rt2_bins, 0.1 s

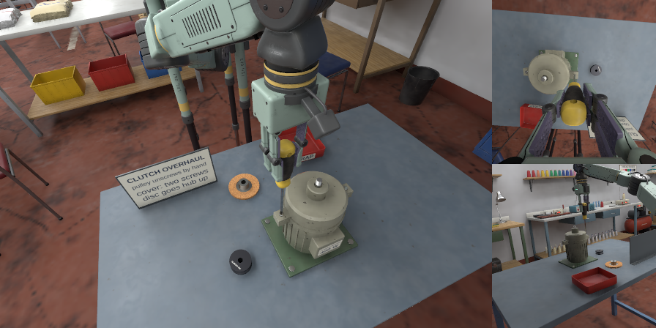R 825 4 326, 0 0 -100, 12 -99 0, 31. Base. Camera 1074 -124 628, -66 16 -74, 32 95 -8

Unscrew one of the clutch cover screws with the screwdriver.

0 128 127 128 129 129 170 209 128 128 128
